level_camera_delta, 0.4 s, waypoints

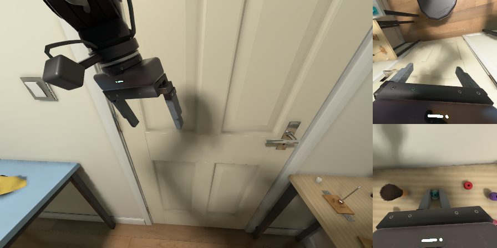R 846 532 185, 53 85 -1, -2 0 -100, 21. L -72 144 238, 23 96 16, -93 17 32, 110. Base. Camera 550, 0 53 85, 100 0 0

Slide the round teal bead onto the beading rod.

R500497500500500500496 L500500500 B500500500
